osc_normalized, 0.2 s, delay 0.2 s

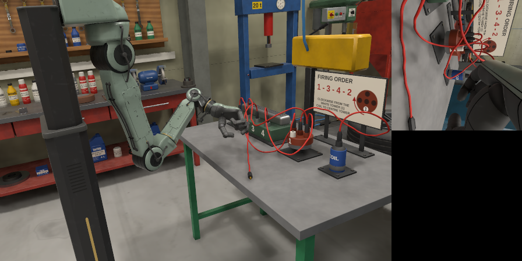R 523 -73 142, -15 -77 -62, 96 -25 8, 15, tips 23 32 128, 23 81 130, 8 52 89, -14 49 80. Base. Camera -153 -1023 575, 43 85 -32, 88 -47 -8

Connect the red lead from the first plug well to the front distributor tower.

[-0.037, -0.182, -0.222, -0.033, 0.008, -0.161, 0.73, 0.000, 0.000, 0.000, 0.000, 0.000, 0.000, 0.000, 0.000, 0.000, 0.000, 0.000, 0.000, 0.000, 0.000, 0.000]
